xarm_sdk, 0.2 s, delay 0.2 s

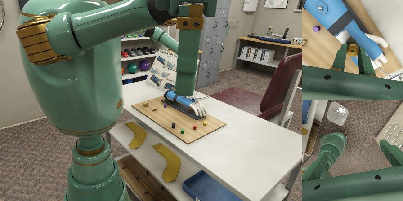R 397 -436 535, 0 0 -100, 0 -100 0, 110. L 402 484 140, 0 1 -100, 100 -7 0, 24. Base. Camera 397 -725 620, -15 89 -42, 98 18 3
right.set_servo_cartesian([396.9, -436.4, 535.2, -180.0, -0.2, 0.0])
right.set_gripper_position(850)
left.set_servo_cartesian([401.6, 483.8, 139.7, 180.0, -0.4, 85.7])
left.set_gripper_position(185)
base.move(0.0, 0.0, 0.0)

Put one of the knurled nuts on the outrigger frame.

left.set_servo_cartesian([402.0, 483.9, 136.2, 180.0, -0.4, 85.7])
left.set_gripper_position(102)
base.move(0.1, -0.1, 0.0)
